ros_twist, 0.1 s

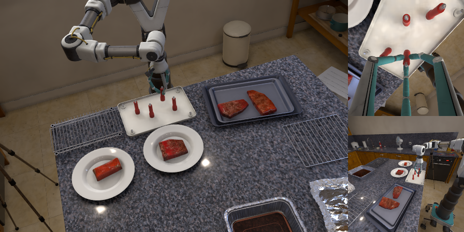R 438 -18 91, 0 0 -100, -96 -27 0, 14, tips 0 -12 199, 13 8 199, -12 7 199. Base. Camera 1707 -80 1258, -68 6 -73, 16 98 -7

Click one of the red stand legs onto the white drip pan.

twist: {linear: {x: -0.139, y: 0.153, z: -0.005}, angular: {x: -0.02, y: 0.05, z: -0.01}}
gripper: {position: 0.000}
thumb: {thumb_x: 0.000, thumb_y: 0.000, thumb_z: 0.000}
index: {index_x: 0.000, index_y: 0.000, index_z: 0.000}
middle: {middle_x: 0.000, middle_y: 0.000, middle_z: 0.000}
cmd_vel: {linear: {x: 0.000, y: 0.000}, angular: {z: 0.00}}
